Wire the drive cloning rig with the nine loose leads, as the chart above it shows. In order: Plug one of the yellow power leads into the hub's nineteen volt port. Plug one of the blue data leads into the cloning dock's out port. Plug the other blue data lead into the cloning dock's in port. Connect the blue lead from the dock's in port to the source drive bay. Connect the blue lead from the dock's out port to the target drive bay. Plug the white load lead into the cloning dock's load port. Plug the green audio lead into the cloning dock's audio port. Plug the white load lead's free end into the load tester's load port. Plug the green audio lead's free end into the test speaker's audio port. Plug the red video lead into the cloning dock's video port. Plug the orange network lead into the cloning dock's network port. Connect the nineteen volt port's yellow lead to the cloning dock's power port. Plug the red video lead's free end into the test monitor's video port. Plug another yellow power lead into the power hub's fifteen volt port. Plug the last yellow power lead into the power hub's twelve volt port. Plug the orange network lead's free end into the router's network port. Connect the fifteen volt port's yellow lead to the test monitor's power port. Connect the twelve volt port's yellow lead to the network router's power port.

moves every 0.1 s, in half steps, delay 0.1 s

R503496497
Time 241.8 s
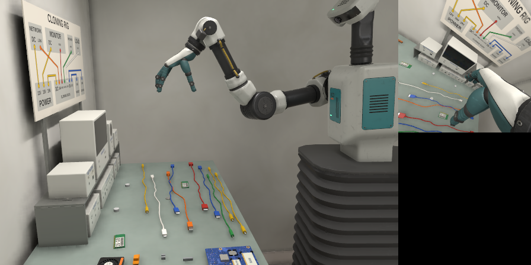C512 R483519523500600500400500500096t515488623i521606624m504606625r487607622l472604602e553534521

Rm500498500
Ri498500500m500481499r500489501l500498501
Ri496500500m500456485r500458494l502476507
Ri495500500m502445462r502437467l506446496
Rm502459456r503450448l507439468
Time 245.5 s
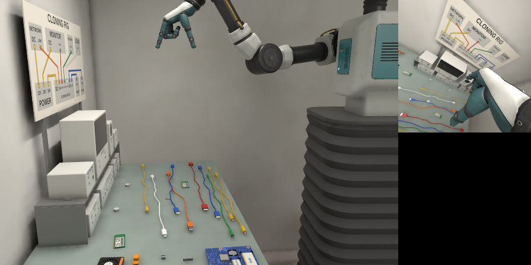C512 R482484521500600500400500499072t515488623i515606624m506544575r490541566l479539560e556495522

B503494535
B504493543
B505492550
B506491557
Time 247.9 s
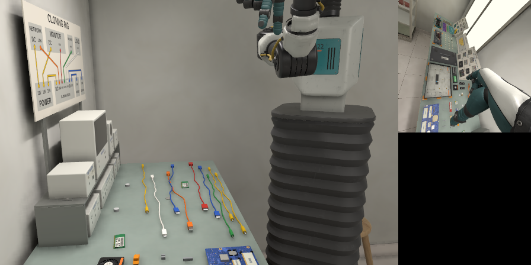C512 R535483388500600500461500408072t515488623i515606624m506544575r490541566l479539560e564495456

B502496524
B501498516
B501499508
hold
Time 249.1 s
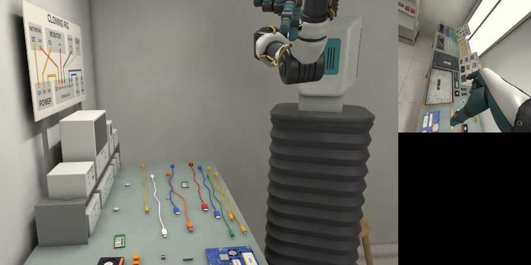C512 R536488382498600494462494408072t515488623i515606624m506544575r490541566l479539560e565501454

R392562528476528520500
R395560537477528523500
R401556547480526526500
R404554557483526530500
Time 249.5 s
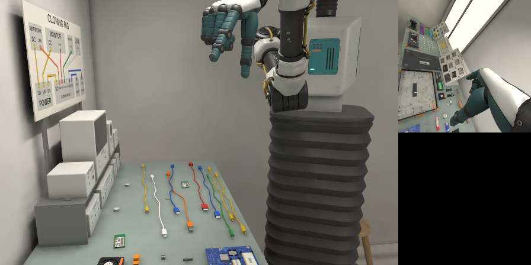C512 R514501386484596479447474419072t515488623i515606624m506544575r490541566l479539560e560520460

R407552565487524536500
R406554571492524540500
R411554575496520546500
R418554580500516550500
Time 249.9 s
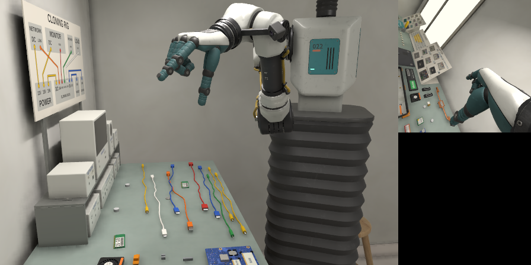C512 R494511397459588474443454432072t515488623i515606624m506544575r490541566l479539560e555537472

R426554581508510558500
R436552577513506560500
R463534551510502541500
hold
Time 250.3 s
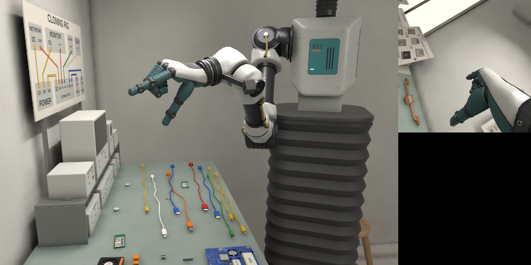C512 R477521413429568481458437434072t515488623i515606624m506544575r490541566l479539560e550553492

hold
hold
R503498499
R501498503502500501500
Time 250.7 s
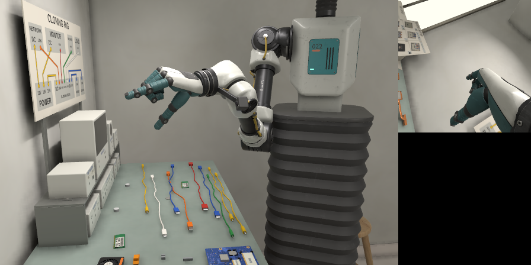C512 R475523415424562482463435433072t515488623i515606624m506544575r490541566l479539560e549555497

R496496505502500505500
R492492509502500510500
R484490513504500517500
R478484517506498527500
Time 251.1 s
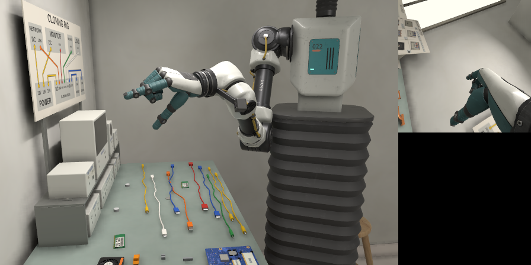C512 R473523416422560483465435432072t515488623i515606624m506544575r490541566l479539560e548556498

R474482519509496534500
R473480521512494542500
R475478522516490548500
R481478520520486554500
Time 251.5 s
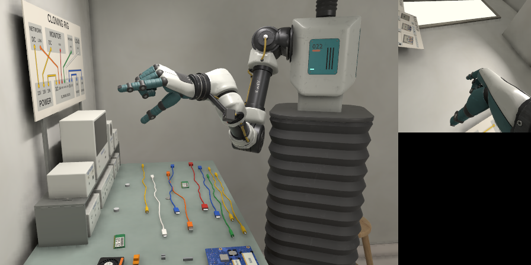C512 R468520419411543484480433428072t515488623i515606624m506544575r490541566l479539560e542557505

R489480515525482559500
R499490508530476561500
R510500502538470564500
R522516499544466565500
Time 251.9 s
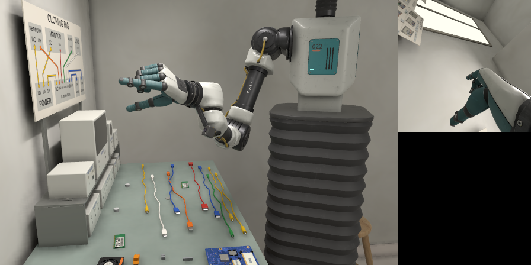C512 R464516422403510478513445418072t515488623i515606624m506544575r490541566l479539560e531558519

R534536497551460563500
R540560498557456559500e423456598
R543580506564454558500e422444595
R543602516570452554500
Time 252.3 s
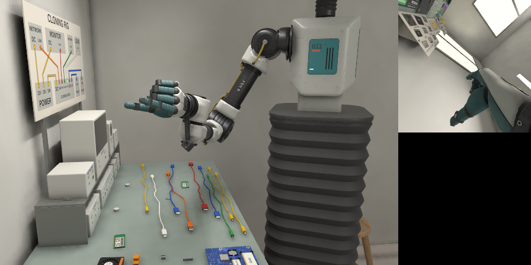C512 R470521420414481452550487415072t515488623i515606624m506544575r490541566l479539560e518553537

R541622531578452551500
R533632549581454545500
R520640570584456543500
R508636588584458538500
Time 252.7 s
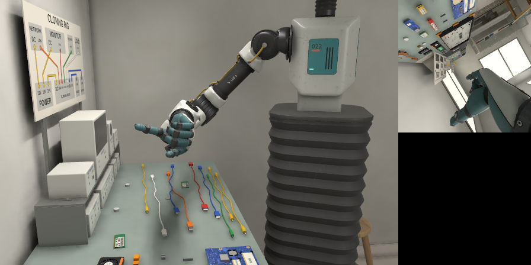C512 R478545425441487421568545442072t515488623i515606624m506544575r490541566l479539560e504540553

R495626602583464534500
R483614615582468531500
R475596620577474529500
R467578618572478524500
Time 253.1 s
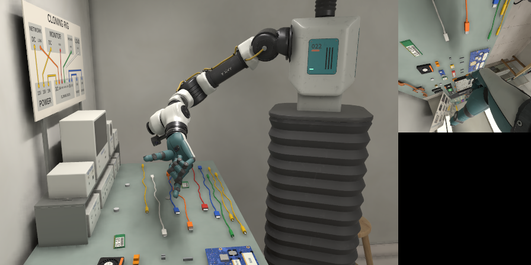C512 R479572444461523411560580494072t515488623i515606624m506544575r490541566l479539560e495524561

R463558612567482522500
R463540602559484521500
R467526588549488519500
R472516571539492515500
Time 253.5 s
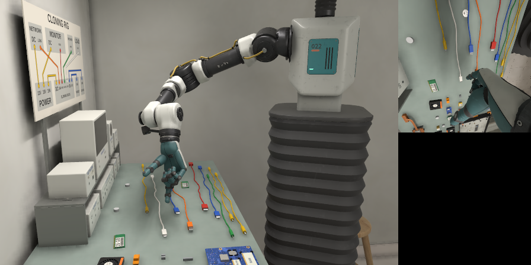C512 R472586467467554423544581538072t515488623i515606624m506544575r490541566l479539560e489510563

R477508553530496511500
R485502535519498506500
R493498517510498502500
R500498504504500502500
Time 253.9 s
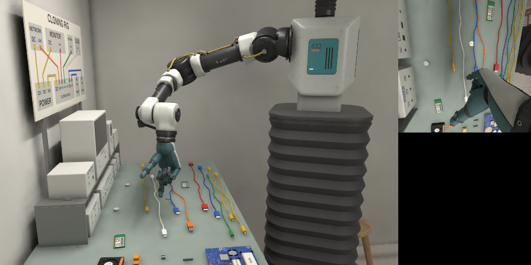C512 R466589479465567434536574557072t515488623i515606624m506544575r490541566l479539560e487504562

hold
hold
R501496498
R499498506504500500500t500505501i500495501
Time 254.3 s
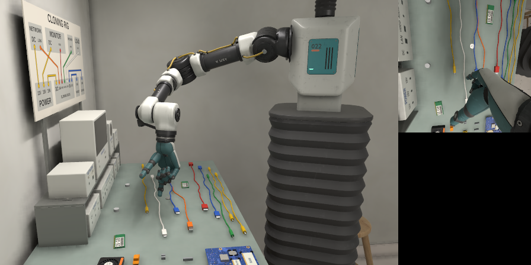C512 R466589479465568435535574558072t515488623i515606624m506544575r490541566l479539560e486504562

R493502541524496506500t500512501i500489501
R486506579546492513500t500513501i500486501
R480508602558496516500t500511498i500486493
R479510611561504515500t500510492i500487486
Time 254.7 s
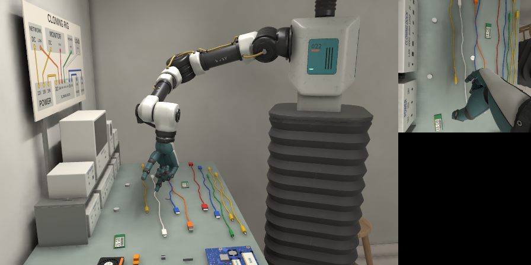C512 R464591490463577448529563572053t515500624i515592625m506544575r490541566l479539560e486502562

R483514615560512513500t500513484i500488483
R490516615557520509500t501511485i501490489
R504522617557526505500t501511490i501490496
R517526612554530501500t500505497i500498499l500500499
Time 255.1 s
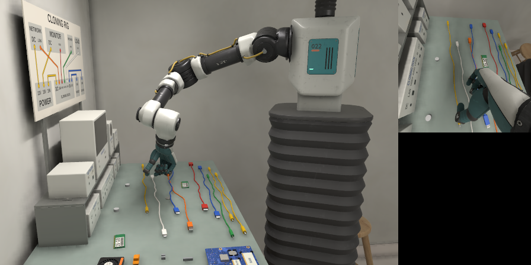C512 R460595513454587483533534588029t516515609i516575608m506544575r490541566l479539560e488507563

R537530607555534498500t501512496i502490496m500500497r500500498l500500498
R547528599552534496500t500504499i500497500m500500499r500499500l500500499
R530518576534524497500m500500501l500500501
R502508562516512498500m500500502r500500501l500500501
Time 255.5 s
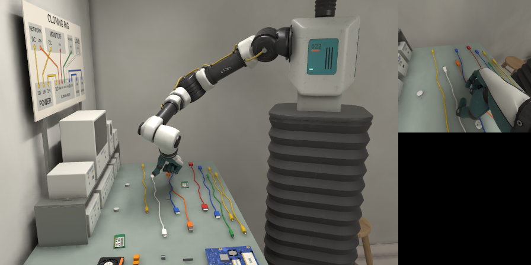C512 R466600535456587523551503586016t517525606i517568606m506544573r490540566l479539559e495521564

R473502567t501505499i501494498m500500499r500501499l500500499
R463502582t502514496i503486494m500500497r500500497l500500497
R453500599t501500500i500502500m500500501r499500500l500500501
R448500611t500495502m500500502r500500501l500500502
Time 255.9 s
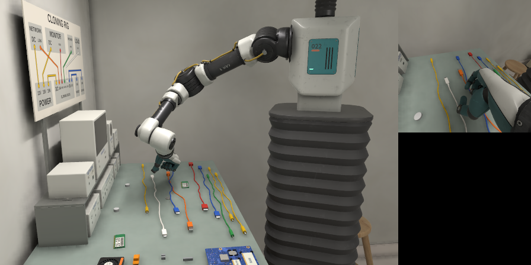C512 R461602550457586528554500584005t518532604i519560604m506544572r490540564l478539558e493516568

R443498617
R443498617t499497501i499503501
R444498615
R444498615
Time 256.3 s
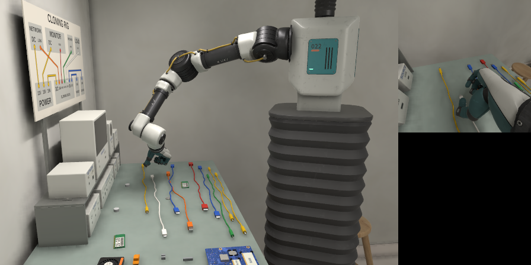C512 R450603572457586528554500584017t517525607i517569607m506544574r490540566l478539560e488500568

R446498616
R447502612
R456516597
R470534570
